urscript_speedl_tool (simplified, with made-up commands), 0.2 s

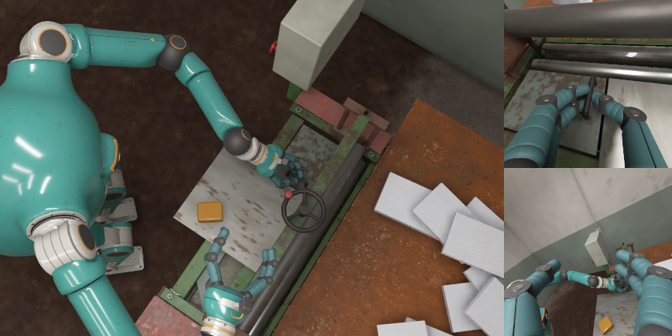R 41 1096 191, 31 8 95, 86 41 -31, 82, tips 0 -50 146, 12 49 147, -12 49 147. L 199 1566 474, 72 66 -18, -39 17 -91, 0, tips 0 11 145, 12 -6 145, -12 -1 144. Camera 1592, 5 95 30, 100 -5 0

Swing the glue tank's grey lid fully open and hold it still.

right: speedl(in_tool([-0.081, -0.007, 0.008, 0.03, -0.11, -0.21]), a=5)
right: rq_move(78)
right: set_thumb([0.000, -0.004, -0.004])
right: set_index([0.000, -0.003, 0.000])
right: set_middle([0.000, -0.003, 0.000])
left: speedl(in_tool([0.034, -0.012, -0.027, -0.05, 0.03, -0.12]), a=5)
left: rq_move(255)
left: set_thumb([0.000, 0.000, 0.000])
left: set_index([0.000, 0.000, 0.000])
left: set_middle([0.000, 0.000, 0.000])
